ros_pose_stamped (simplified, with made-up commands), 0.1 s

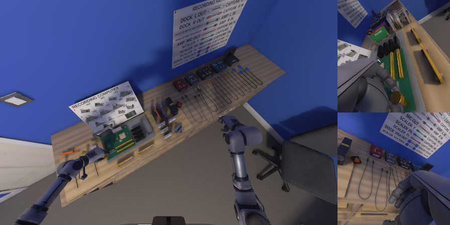R 433 -331 247, 0 0 -100, 100 2 0, 32, tips 15 23 124, 23 70 125, 5 70 126, -13 70 122, -33 70 109. L 262 448 74, -1 1 -100, -74 67 1, 9, tips 14 -30 124, 22 -63 126, 5 -44 63, -12 -42 57, -28 -39 52. Base. Head 0 66. Camera 220 0 926, 41 0 -91, 0 -100 0
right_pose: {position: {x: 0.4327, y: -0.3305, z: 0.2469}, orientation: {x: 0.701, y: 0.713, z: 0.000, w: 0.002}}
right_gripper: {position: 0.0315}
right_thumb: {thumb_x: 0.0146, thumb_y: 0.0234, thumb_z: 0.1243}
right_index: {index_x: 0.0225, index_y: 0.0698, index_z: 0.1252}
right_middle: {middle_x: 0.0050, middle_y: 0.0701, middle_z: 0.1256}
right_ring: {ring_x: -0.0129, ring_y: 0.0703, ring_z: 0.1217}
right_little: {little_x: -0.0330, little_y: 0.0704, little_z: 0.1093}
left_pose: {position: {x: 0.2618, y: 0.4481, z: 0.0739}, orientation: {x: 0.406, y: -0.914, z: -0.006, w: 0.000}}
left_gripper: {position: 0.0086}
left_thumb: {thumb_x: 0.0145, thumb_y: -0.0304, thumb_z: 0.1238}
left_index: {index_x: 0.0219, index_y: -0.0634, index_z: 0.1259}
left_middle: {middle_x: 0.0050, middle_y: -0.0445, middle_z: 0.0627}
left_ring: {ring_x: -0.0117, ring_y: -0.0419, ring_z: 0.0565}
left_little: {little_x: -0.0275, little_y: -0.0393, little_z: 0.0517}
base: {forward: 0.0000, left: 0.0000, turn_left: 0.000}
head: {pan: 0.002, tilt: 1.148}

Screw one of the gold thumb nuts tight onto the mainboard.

right_pose: {position: {x: 0.4324, y: -0.3307, z: 0.2470}, orientation: {x: 0.701, y: 0.713, z: 0.000, w: 0.002}}
right_gripper: {position: 0.0319}
right_thumb: {thumb_x: 0.0146, thumb_y: 0.0235, thumb_z: 0.1243}
right_index: {index_x: 0.0226, index_y: 0.0697, index_z: 0.1252}
right_middle: {middle_x: 0.0050, middle_y: 0.0705, middle_z: 0.1252}
right_ring: {ring_x: -0.0133, ring_y: 0.0703, ring_z: 0.1217}
right_little: {little_x: -0.0332, little_y: 0.0702, little_z: 0.1093}
left_pose: {position: {x: 0.2631, y: 0.4462, z: 0.0740}, orientation: {x: 0.181, y: -0.983, z: -0.002, w: 0.001}}
left_gripper: {position: 0.0000}
left_thumb: {thumb_x: 0.0170, thumb_y: -0.0430, thumb_z: 0.1200}
left_index: {index_x: 0.0210, index_y: -0.0482, index_z: 0.1209}
left_middle: {middle_x: 0.0050, middle_y: -0.0446, middle_z: 0.0624}
left_ring: {ring_x: -0.0116, ring_y: -0.0420, ring_z: 0.0564}
left_little: {little_x: -0.0275, little_y: -0.0402, little_z: 0.0508}
base: {forward: -0.0001, left: 0.0002, turn_left: 0.000}
